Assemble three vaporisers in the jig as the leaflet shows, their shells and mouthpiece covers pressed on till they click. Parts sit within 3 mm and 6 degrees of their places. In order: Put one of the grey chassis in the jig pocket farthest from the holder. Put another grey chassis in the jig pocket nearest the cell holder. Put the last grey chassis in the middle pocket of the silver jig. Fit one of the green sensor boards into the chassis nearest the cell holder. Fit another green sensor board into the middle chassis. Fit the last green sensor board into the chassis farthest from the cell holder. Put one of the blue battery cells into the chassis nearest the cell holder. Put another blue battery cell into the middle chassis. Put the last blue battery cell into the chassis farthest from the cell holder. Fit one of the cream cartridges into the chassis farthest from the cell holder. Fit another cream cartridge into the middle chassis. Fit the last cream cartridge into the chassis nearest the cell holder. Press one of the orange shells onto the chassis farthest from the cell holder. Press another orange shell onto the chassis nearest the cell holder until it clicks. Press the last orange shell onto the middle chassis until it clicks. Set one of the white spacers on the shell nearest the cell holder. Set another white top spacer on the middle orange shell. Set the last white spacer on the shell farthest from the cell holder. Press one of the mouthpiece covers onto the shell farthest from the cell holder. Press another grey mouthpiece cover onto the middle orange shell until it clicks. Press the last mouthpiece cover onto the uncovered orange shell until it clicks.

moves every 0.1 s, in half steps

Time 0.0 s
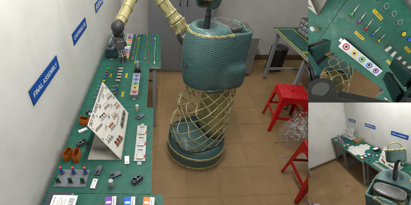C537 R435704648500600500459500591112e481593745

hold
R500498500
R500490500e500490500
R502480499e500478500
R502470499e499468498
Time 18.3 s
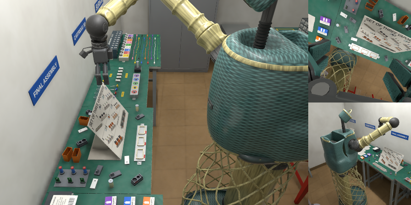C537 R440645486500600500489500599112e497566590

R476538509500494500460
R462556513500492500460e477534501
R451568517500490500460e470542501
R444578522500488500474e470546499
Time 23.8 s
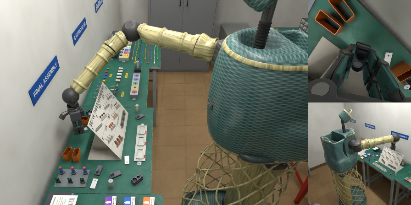C537 R386744511499600500465500594026e466626576

R509396501499538498500e517438521
R511394502501536497500e518436519
R517398504502536499500e521438520
R524400506500538500500e527436526
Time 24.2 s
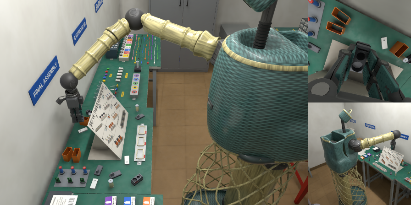C537 R389721512499600500492500600026e470612581

R530402510499538498500e531440529
R539404513499536498500e537440535
R550412517501536497500e544444541
R564426522501538497500e549450548
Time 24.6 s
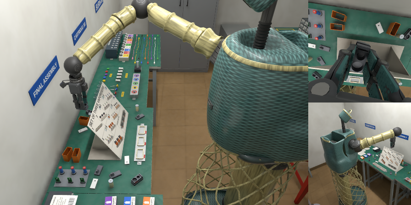C537 R399701516499600500521500598026e479598589

R579444527501538497500e553460554
R590474532499536498500e557470559
R595502534499536498500e554486556
R592528533501538497500e546500553
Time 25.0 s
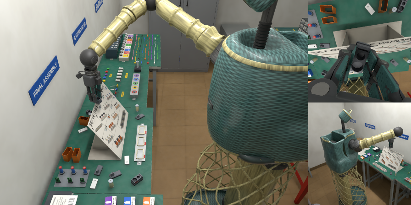C537 R418697522499600500547501588026e491592602

R586546529501538497500e537508546
R581558526499536498500e530516538
R579564525500536500500e530520538
R576566524502538499500e523524532
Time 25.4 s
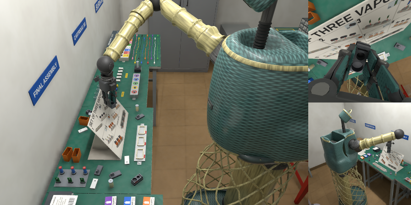C537 R436710528499600500570500571026e499595611

R573570523502538499500
R569574522499536498500
R567574519499536498500e515532526
R566574519500538500500e511538523
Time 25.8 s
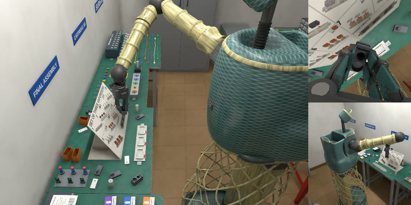C537 R451727533500600500587500549026e502601617

R566578521500538500500e511540522
R564578520500536500500e510542520
R561578519500536500500e510546520
R558576516500536500500e507548517
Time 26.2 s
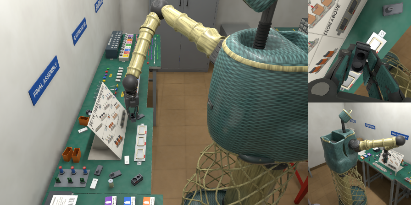C537 R463742537500600500597500526026e504610621

R553572516500534500500
R546564512500528500500
R539556511500524500500
R531548507500518500500
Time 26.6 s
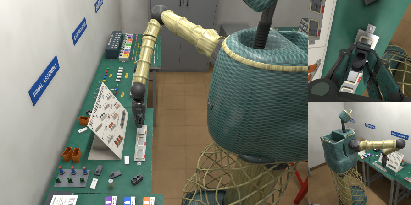C537 R474758540500600500600500502026e505619623

R522540506500510500500
R511532502500504500500
R504524499
hold
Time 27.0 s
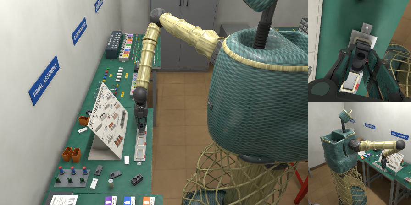C537 R476765541500600500600500499026e503623622

R500502500
hold
hold
hold
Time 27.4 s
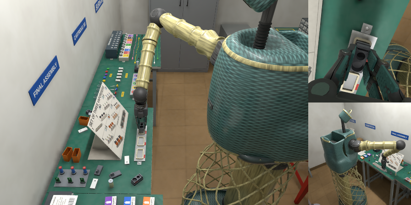C537 R476765541500600500600500499026e503623622

R499504498
R501508497
R501510497
R499510498
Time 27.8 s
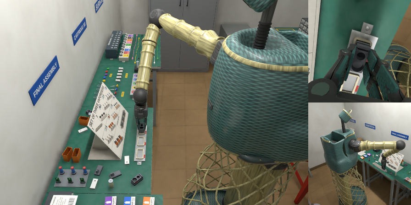C537 R476767540500600500600500499026e502624622

R500510500
R502510499
R501510497
R499510498
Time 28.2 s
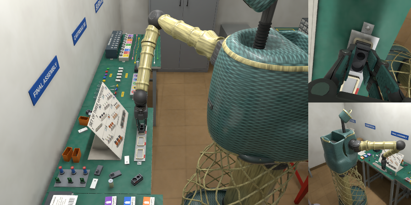C537 R476769540500600500600500499026e500625621

R500510500
R500508500
hold
hold
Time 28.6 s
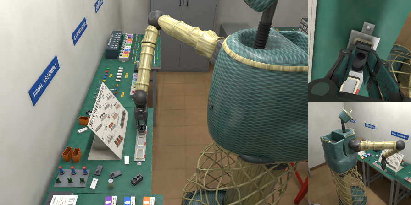C537 R476770540500600500600500499026e500626620

R500504500
R500502500500500500512
hold
hold
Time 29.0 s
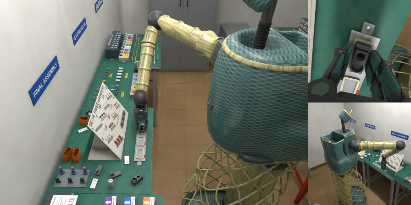C537 R476770540500600500600500499038e500626620

hold
R502494499
R501474497
R500458496500490500500e518480512
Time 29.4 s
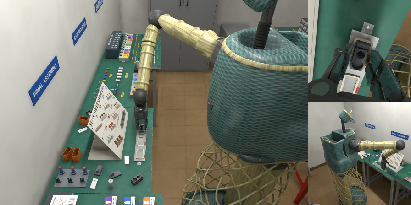C537 R476766540500600500600500500038e501625621

R500468496500452500500
R501490497500414500512
R499500498500396500500
R500498494500396500500
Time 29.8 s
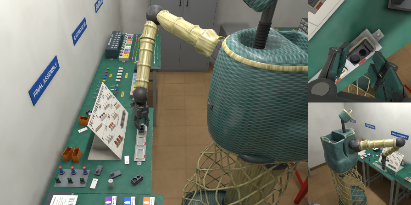C537 R476764540500600500586500551050e498617618

R500482468500420500500
R500468440502448499500
R498470423502460499500
R498480417500462500500e444484429
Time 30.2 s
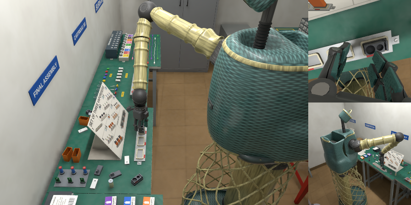C537 R476759529500600500552500585050e487609604

R499486415500462500500e444488428
R501488416500464500500
R499492415498464501500
R499494415498462501500
